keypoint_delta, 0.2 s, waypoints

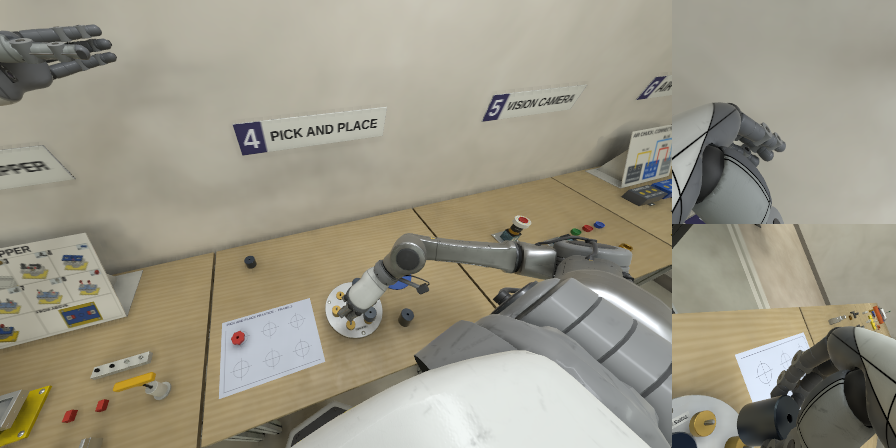R 50 615 285, -25 93 27, -72 1 -70, 33, tips 15 26 134, 26 76 135, 7 74 135, -11 46 60. L -382 47 437, 90 -9 43, 43 -1 -90, 104, tips 9 10 133, 25 -112 135, 7 -113 135, -11 -113 131. Camera 760, 0 71 70, 100 0 0

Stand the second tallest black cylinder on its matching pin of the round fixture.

R502535496483500485508499502t499519495i499490498m499491497r500500500 L500500501
